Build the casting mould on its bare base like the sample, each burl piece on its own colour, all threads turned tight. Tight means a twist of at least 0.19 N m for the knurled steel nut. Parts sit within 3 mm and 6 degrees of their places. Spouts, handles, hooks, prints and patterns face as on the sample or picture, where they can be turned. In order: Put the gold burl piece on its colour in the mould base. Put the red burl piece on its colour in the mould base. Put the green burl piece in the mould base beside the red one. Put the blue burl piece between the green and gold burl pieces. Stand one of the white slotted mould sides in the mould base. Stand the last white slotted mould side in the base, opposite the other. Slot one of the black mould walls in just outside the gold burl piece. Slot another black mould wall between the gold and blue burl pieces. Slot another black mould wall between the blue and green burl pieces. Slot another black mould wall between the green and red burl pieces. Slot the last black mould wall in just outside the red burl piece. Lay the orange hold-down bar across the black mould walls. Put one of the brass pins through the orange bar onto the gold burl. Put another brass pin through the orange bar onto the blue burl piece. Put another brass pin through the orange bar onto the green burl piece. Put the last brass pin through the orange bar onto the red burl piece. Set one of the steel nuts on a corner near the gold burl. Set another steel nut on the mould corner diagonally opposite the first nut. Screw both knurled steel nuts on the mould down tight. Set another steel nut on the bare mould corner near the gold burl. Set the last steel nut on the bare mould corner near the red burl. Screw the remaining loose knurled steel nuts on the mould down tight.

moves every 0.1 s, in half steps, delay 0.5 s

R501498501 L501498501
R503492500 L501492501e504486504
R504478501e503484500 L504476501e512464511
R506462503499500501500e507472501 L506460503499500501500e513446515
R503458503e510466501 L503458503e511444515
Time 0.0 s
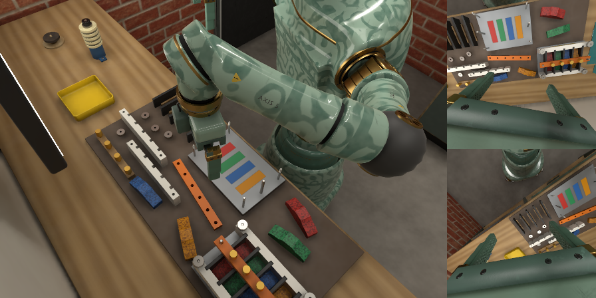C555 R492618435500600500532500405110e489578506 L496625333500600500532500405110e562590314

R500468500500500500500e507470498 L500468500e505454513
R496486499 L497488497e502476507
L496500499501500499500
hold
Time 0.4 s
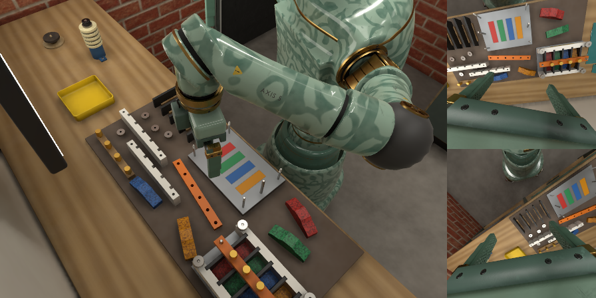C555 R493615435500600500532500405110e490576506 L496622333500600500532500405110e563587315

R501498501
hold
L503496500
B501501507
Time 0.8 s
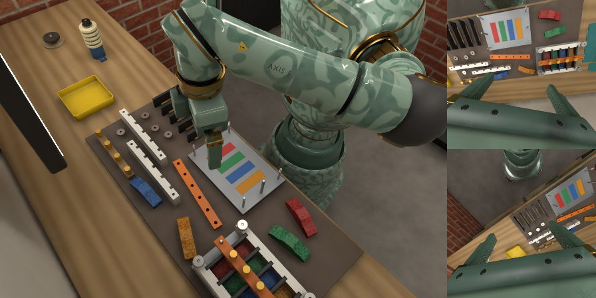C555 R493609435500600499532499405110e491571506 L496617333500600499532499405110e564577318

B503504521
B506508537
B509511552
B510513563
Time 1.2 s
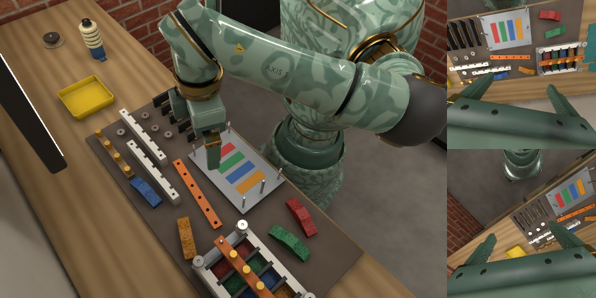C555 R492610435500600499532499405110e491571506 L496617333501600500532500405110e564578318

B511514568
B511515568
B510514564
B509512555
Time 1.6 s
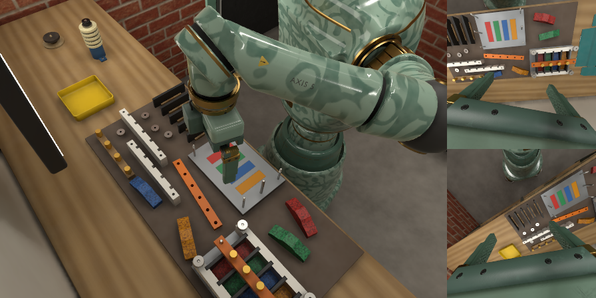C555 R492609425500600499539499408110e487571498 L503617324501600500539499408110e570577314

B507508542
B504505526
hold
hold
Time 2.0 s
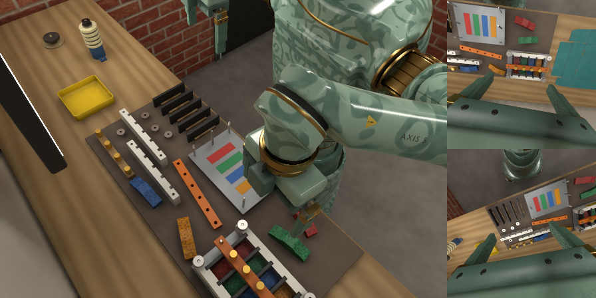C555 R496610397500600499557499418110e477571469 L527617300501600500556500417110e594578305

hold
R500500500
hold
hold
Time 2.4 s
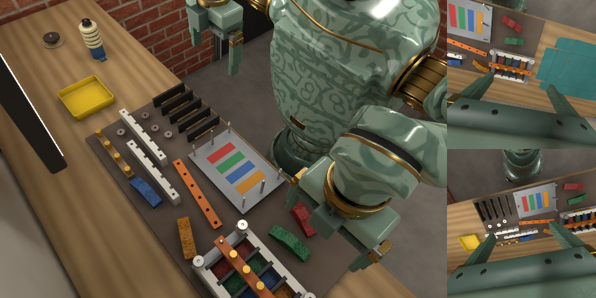C555 R501610383500600500566500424110e473571449 L542617290500600500565500424110e610578302

hold
hold
E488494
E462481
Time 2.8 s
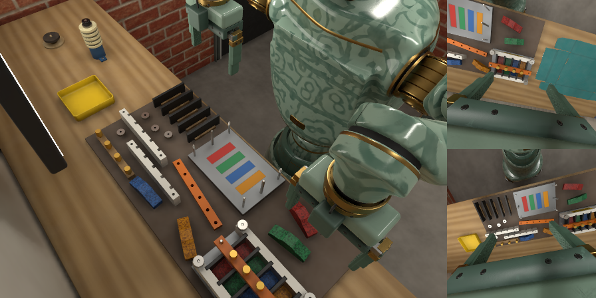C555 R501610383500600499565499424110e473571449 L541617290501600500565500424110e611578302

E433467
E415458
E418460
E443472
hold
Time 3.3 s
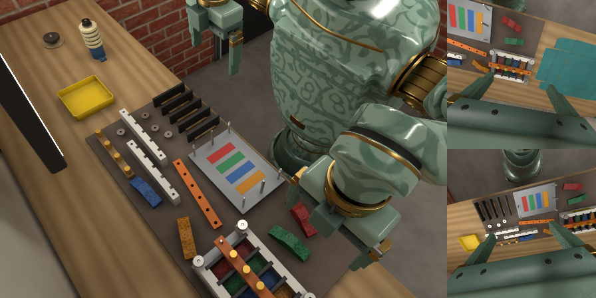C555 R501610383500600499565499424110e473571449 L542617290501600500565500424110e611577302

hold
hold
hold
hold
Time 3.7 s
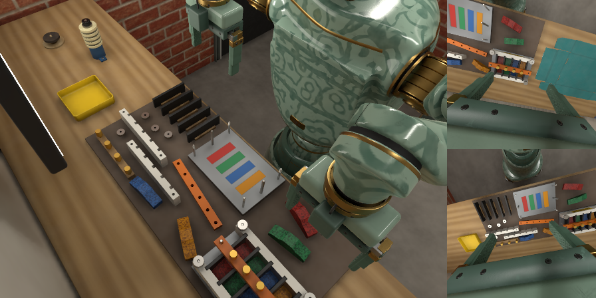C555 R501610383500600499565499424110e473571449 L542617290501600500565500424110e611577302

hold
R498506506500502500500 L493506505500496500460
R491514513500504500500 L485516508500490500460
R482530524500508500500 L469532515500482500460
R473544532500514500500 L453548521500476500473
R464558543500518500500 L440562528500468500500
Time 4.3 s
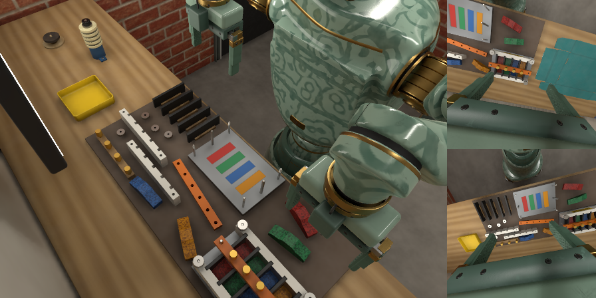C555 R501610383500600499565499424110e473571449 L542617290501600500565500424110e611577302

R459566552500520500500 L433570530500462500500
R456570555500520500500 L430574533499460502500
R458572556500520500500 L429576534499460502500
R458574556500522500500 L427576533500460503500
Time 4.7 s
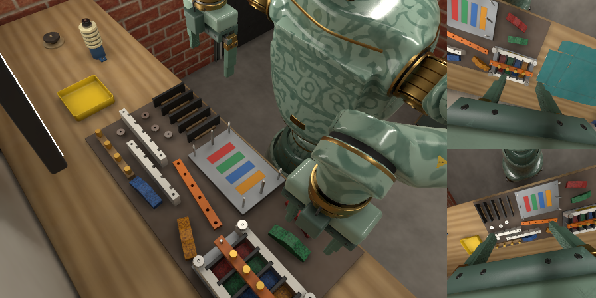C555 R498614387500600499562500421110e471573452 L537622292501600500572500431048e608578301

R456572555500522500500 L427576533502458501500
R456572555503520500500 L427576533502458501500
R456572555503520500500 L427576533499460502500e424544519
R456572555500522500500 L427576533499460502500e427550524
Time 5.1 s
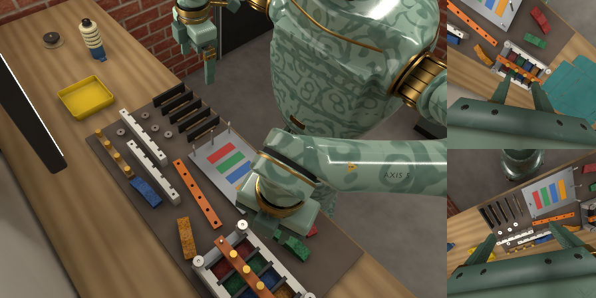C555 R489629397500600499550499413110e465583464 L522637299501600500588499453044e596581302

R458570553500522500500 L427576533500458503500e426554529
R463560547500518500500 L427574533500458503500e427562533
R470548538500514503500 L430572533499460502500e431564541
R482534527500510503500 L443570527499468502500e438558542
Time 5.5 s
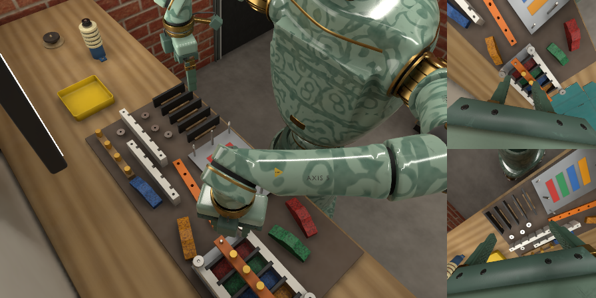C555 R479645408500600500535500406110e462594478 L507653305501600501598499481044e580586305

R489520517500506500500 L453562521499474502500
R494508508 L472546511500484503500
L489530504
R503498500 L497514500
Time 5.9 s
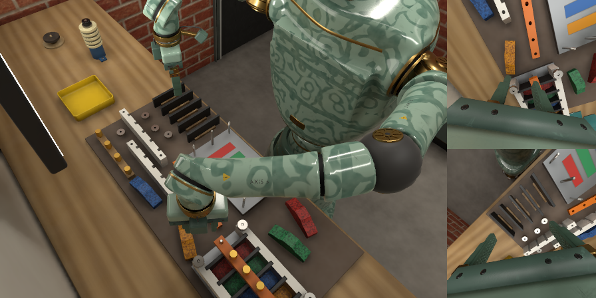C555 R470659419500600499521499402110e464603491 L491670312501600500599499511044e564598312

hold
hold
L503498500
hold
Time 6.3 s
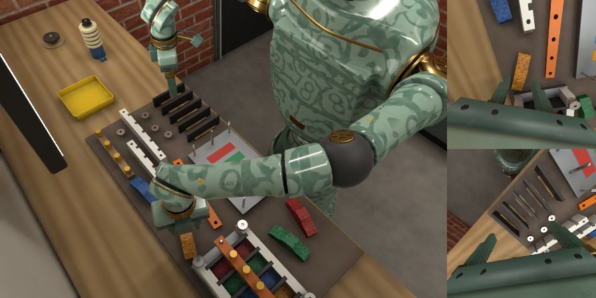C555 R467663422500600499517499402110e465607495 L483682316501600500596499527044e553609319

hold
hold
hold
hold
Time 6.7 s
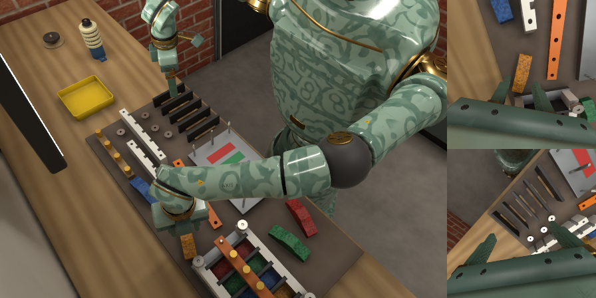C555 R467663422500600499517499402110e465607495 L483683316500600500596500527044e553610320

L502498501
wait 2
L498506499
L498518499
L498530499498500499500
L501534498
L500530500
L500522500
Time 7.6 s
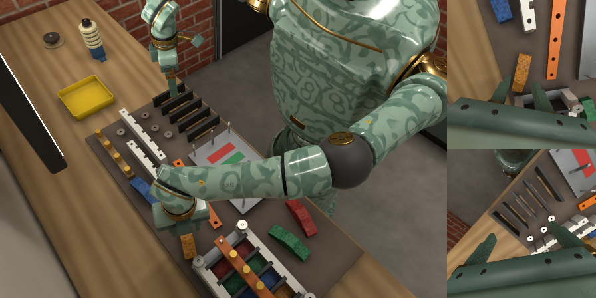C555 R467663422500600499517499402110e465607495 L483683316500600500596500527044e553610319

L502510501
L502504501
hold
hold
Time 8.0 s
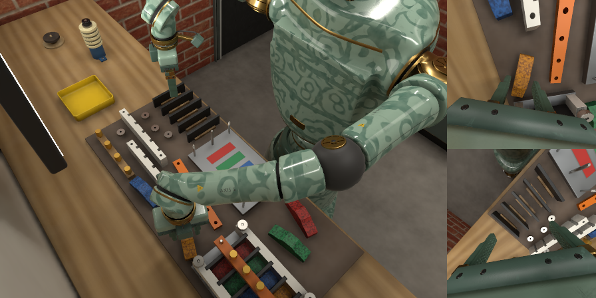C555 R467663422500600499517499402110e465607495 L483689315501600499596499527044e552614321

L502498501500500500480
hold
hold
hold
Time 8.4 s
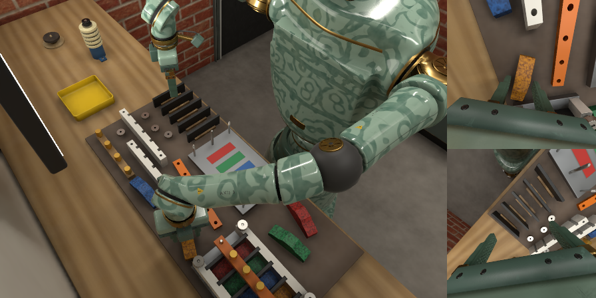C555 R467663422500600499517499402110e465607495 L483692315501600499596500527044e552616321

L500496500
L500488500
L500474500
L503452500
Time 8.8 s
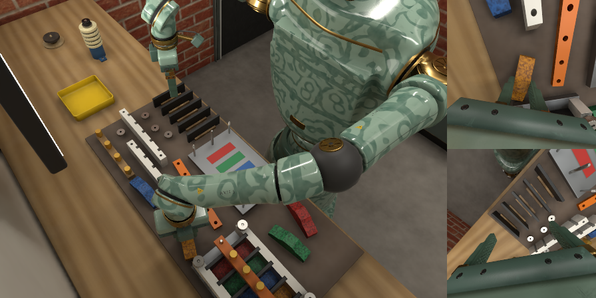C555 R467663422500600499517499402110e465607495 L483692316501600499596500527029e552616321

L503434500
L502426501
L503424503500502500500
L514426512500510500500
L529434525500520500500
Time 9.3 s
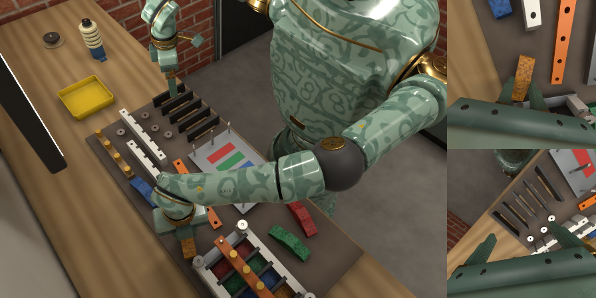C555 R467663422500600499517499402110e465607495 L483688315501600499596500527029e552614321

L551464546501538498500
L571498565501554498500
L581518574501564498500
L583522576501566498500
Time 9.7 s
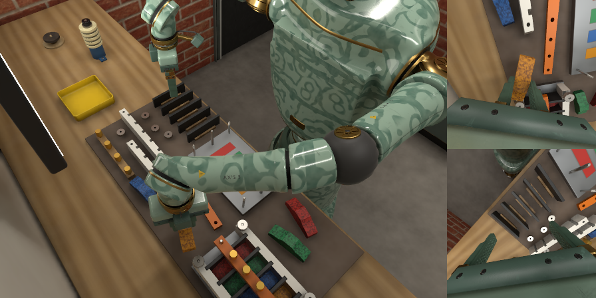C555 R467663422500600499517499402110e465607495 L483673316500600499597500525029e554606319

L584522574501564498500
L583522576501564498500
L583524576501564498500e522518480
L580526573501562498500e513526485
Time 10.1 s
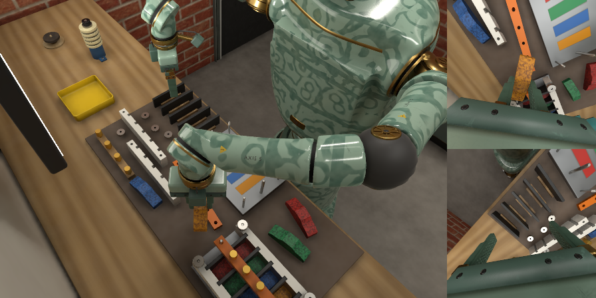C555 R467663422500600499517499402110e465607495 L495667326500600499600500494029e562598313

L564536557501550498500e502530491
L546546542501536498500
L525542524501518498500
L509532511500506500500
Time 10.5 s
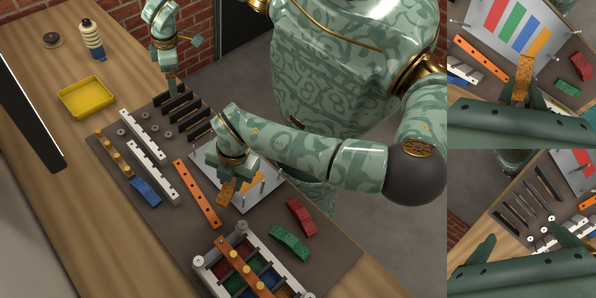C555 R467663422500600499517499402110e465607495 L512672342500600499586500449029e570598306

L503520503500502500500
L502512501
hold
hold
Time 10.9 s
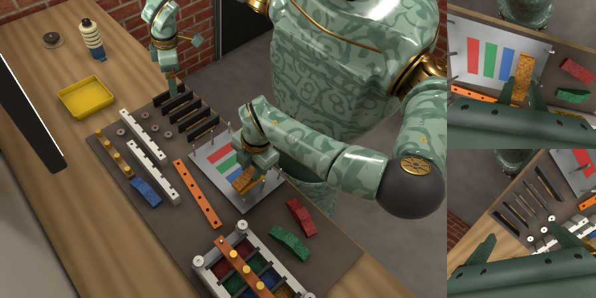C555 R467663422500600499517499402110e465607495 L524680353501600500565499424029e572604304

hold
L502506501
L502514501
L500516503
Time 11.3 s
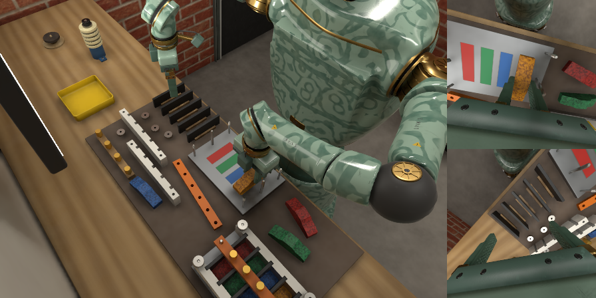C555 R467663422500600499517499402110e465607495 L524684354501600500564499423029e571607304

L502514501
L502508501
hold
hold
L500502500499500502513
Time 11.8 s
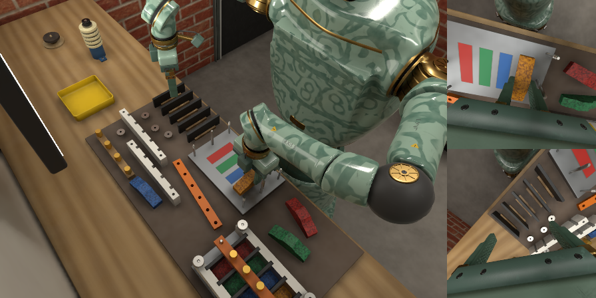C555 R467663422500600499517499402110e465607495 L524686354501600500564499423029e571608304

hold
L500500500500500500500
hold
L503492500
L503484500
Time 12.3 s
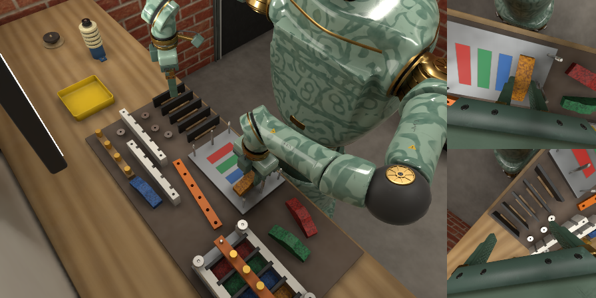C555 R467663422500600499517499402110e465607495 L524688354501600500564499423029e570610304

L502468501
L500448500
L505432497
L515428492500504500500
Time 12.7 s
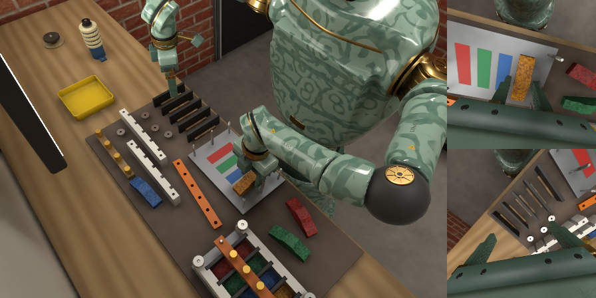C555 R467663422500600499517499402110e465607495 L524688354500600499564499423042e570610304

L535446474500508500500
L559478453500514500500
L577504437500518500500
L584516435500520497500
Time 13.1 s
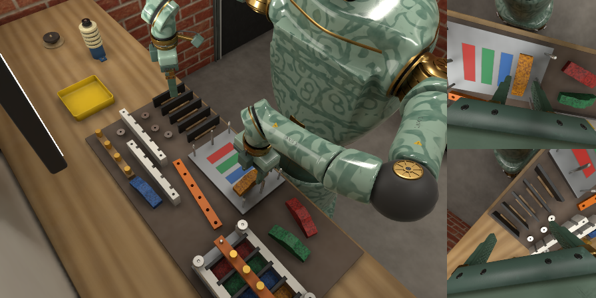C555 R467663422500600499517499402110e465607495 L524681354500600499564499424042e571605304

L584520435500520497500
L581522435498520499500
L571532445500516500500
L551548462500512500500
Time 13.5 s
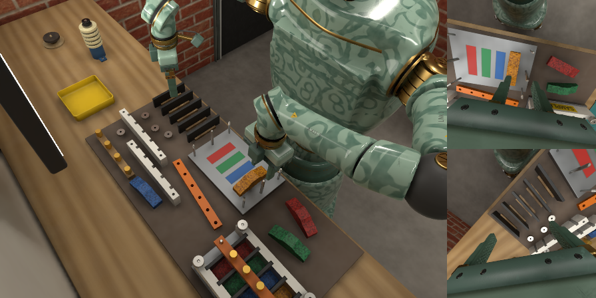C555 R467663422500600499517499402110e465607495 L531670348500600500560500420042e582598300

L525552479498506499500
L509540492
L503522500
L502508501
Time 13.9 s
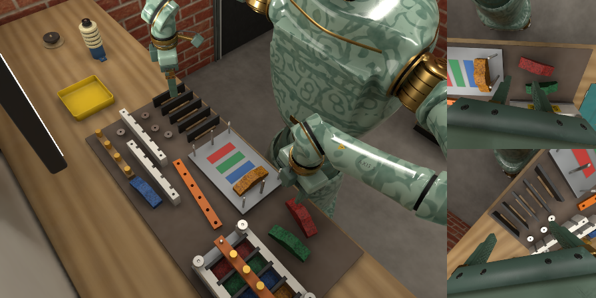C555 R467663422500600499517499402110e465607495 L548674335500600500548500412042e605604292

hold
hold
L500500500500500500540
L500500500500500500540
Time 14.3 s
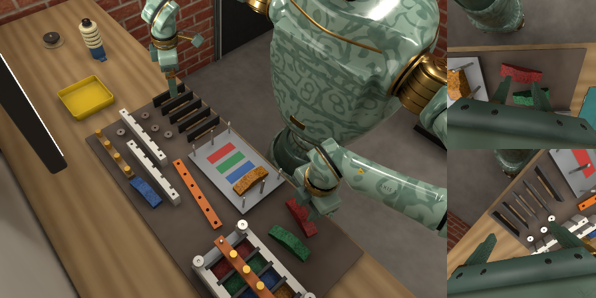C555 R467663422500600499517499402110e465607495 L555684329500600500542500409042e614611291

L502498501500500500540
L502498501500500500527
hold
hold
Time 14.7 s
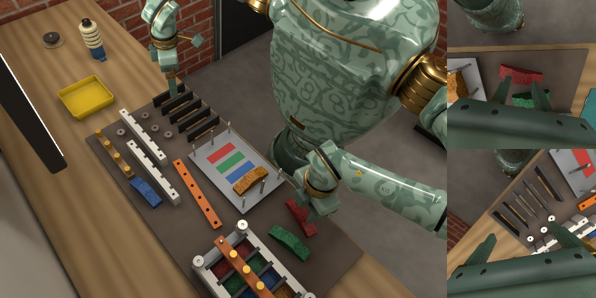C555 R467663422500600499517499402110e465607495 L556685330500600500543500410042e614612291

hold
hold
hold
hold
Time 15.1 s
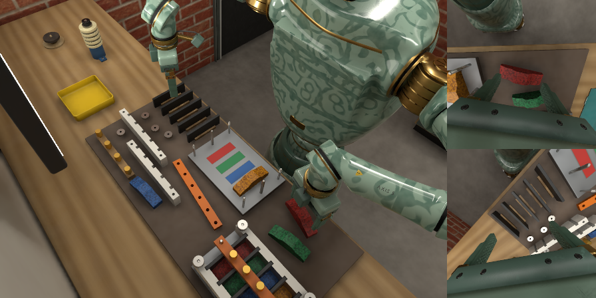C555 R467663422500600499517499402110e465607495 L556685330500600500543500410082e614612291

L500506500
L502516501
L502530501
L502540501
L502542501
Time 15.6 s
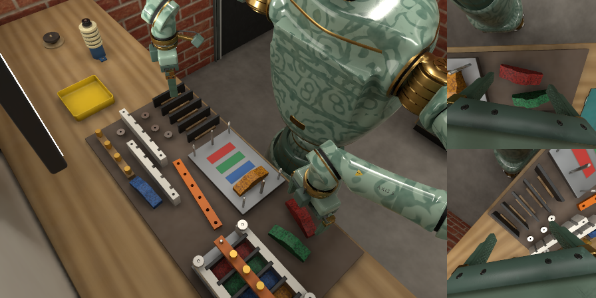C555 R467663422500600499517499402110e465607495 L556685330500600500543500410110e614612291

L500534500
L500520500
hold
hold
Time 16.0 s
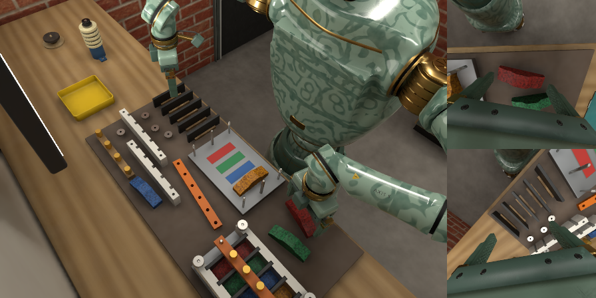C555 R468663422500600499517499402110e465607495 L556690330500600500543500410110e613614291

hold
L500500500500500500490
hold
hold
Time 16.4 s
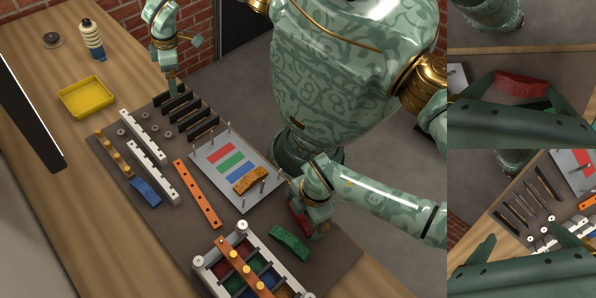C555 R467663422500600499517499402110e465607495 L556696330500600500543499409110e612618291

hold
L502494501
L502484501
L500468500
L500448500
L499434504500502500500
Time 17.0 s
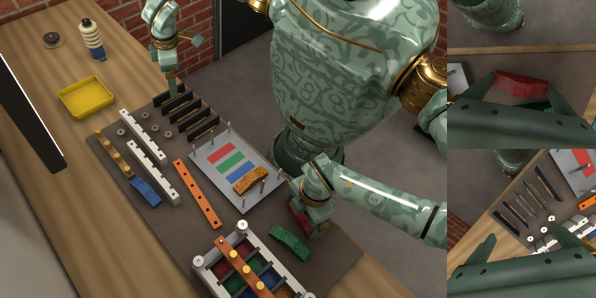C555 R468663422500600499517499402110e465607495 L556696330500600500543500410105e612619291

L495426509501506498500
L479434522501518498500
L454454545500534500500
L434474562500546500500
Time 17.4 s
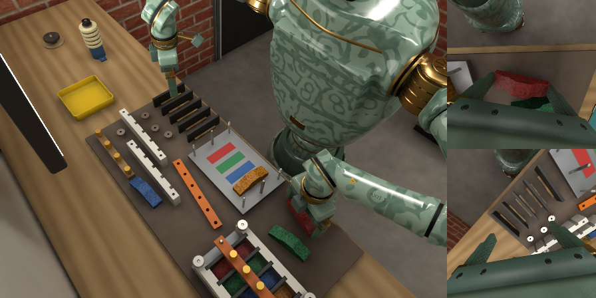C555 R467663422500600499517499402110e465607495 L556691330500600500543500410105e612617291

L425486570500554500500
L425490573502556501500
L424492574502556501500e392510537
L424492574502556501500e401512542
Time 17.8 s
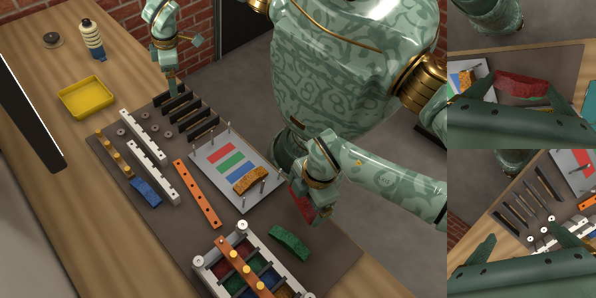C555 R468663422500600499517499402110e465607495 L552677333500600500534500406105e611608291

L424492574502556501500e406514549
L424492574500556503500e412514554
L424492574500556503500e415520559
L422492573500556503500
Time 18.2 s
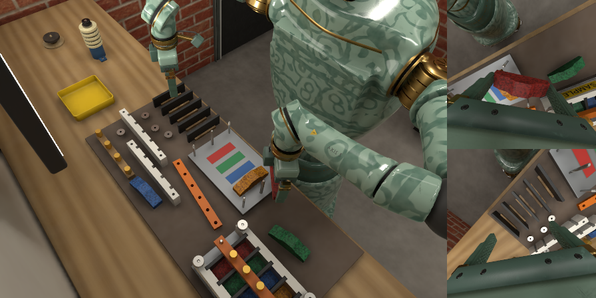C555 R467663422500600499517499402110e465607495 L537674347501600500495500400105e588605296

L425498570502554501500
L438514558502546501500
L458538540500530503500
L478554520500516503500
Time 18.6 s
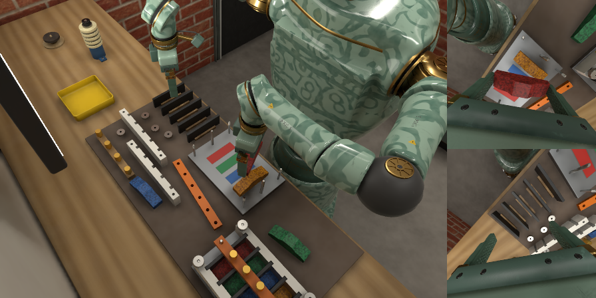C555 R467663422500600499517499402110e465607495 L520672363501600500455500411105e567608307

L492558506
L498552499
L501538498
L501524498
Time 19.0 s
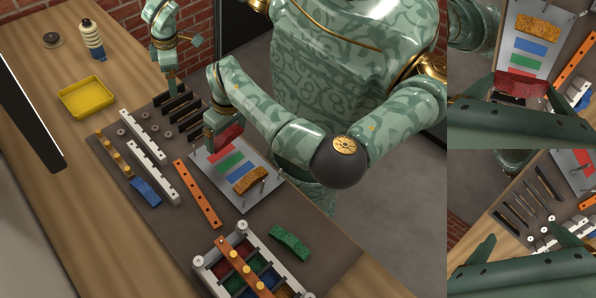C555 R467663422500600499517499402110e465607495 L506674377501600500426501432105e552613320

L501514498
hold
L500500500
hold
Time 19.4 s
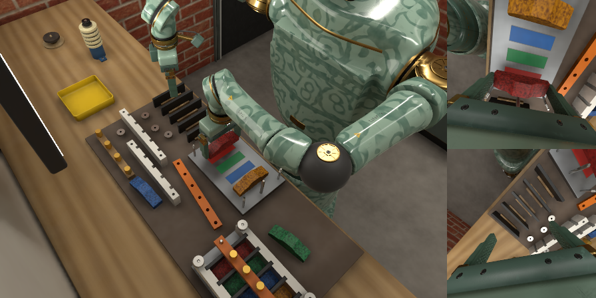C555 R467663422500600499517499402110e465607495 L504685378501600500423501436105e550622324

hold
L500506500
L498514499499500502500
L498518499
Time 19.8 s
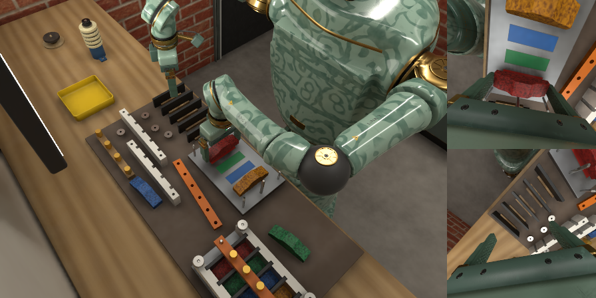C555 R467663422500600499517499402110e465607495 L504688378500600500424500436105e550624324

L500516500
hold
hold
hold
L500500500500500500510
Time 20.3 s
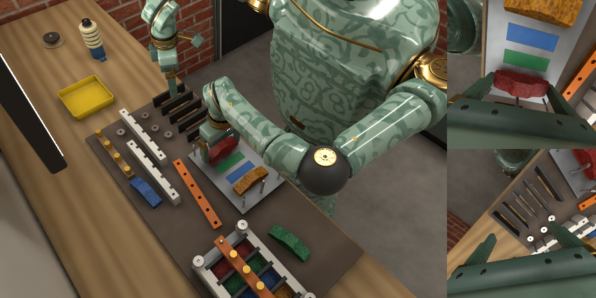C555 R467663422500600499517499402110e465607495 L503690378500600499424500436105e550625324

hold
hold
hold
L503492500
L503482500
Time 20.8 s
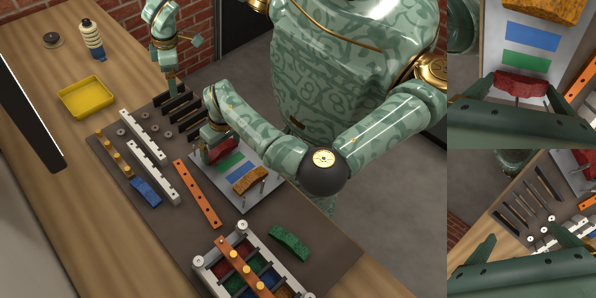C555 R467663422500600499517499402110e465607495 L503692378500600499424499436105e550627324

L503464497500502500500
L505442494500506500500
L518440473500518500500
L538456443500534500500e544488445
L553476419500548500500
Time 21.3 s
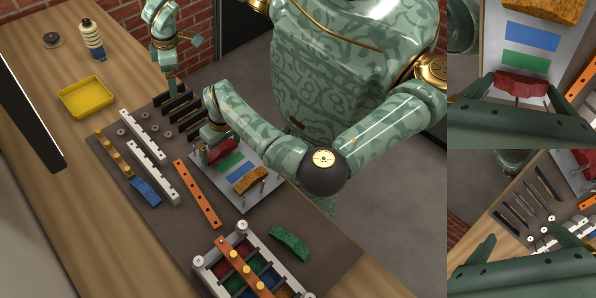C555 R467663422500600499517499402110e465607495 L503692378500600499424500436110e550627324

L561488407500556500500
L562494406498560499500
L562496406498560499500
L562498406498560499500
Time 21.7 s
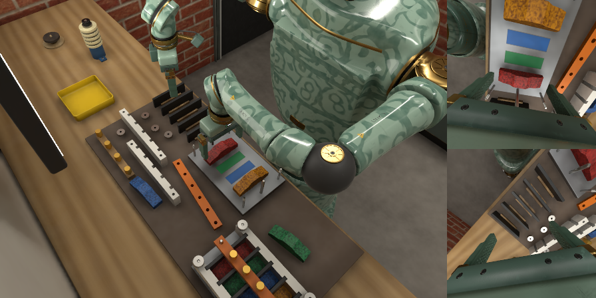C555 R467663422500600499517499402110e465607495 L505681375499600499420499441110e552620321

L563498404498560499500
L563496404498560499500
L563496404500560500500e606526472
L563498404500560500500
